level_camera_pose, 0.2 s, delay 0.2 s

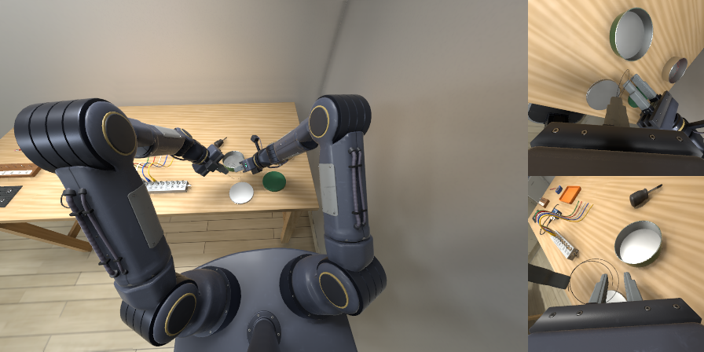R -108 642 481, -69 69 21, 62 42 67, 28. L -160 591 431, 46 87 15, 71 -47 52, 0. Camera 717, 0 83 57, 100 0 0
R473661370431569521562542567028 L460648358546587515571453552000

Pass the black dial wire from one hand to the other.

R472661370431569521561542567000
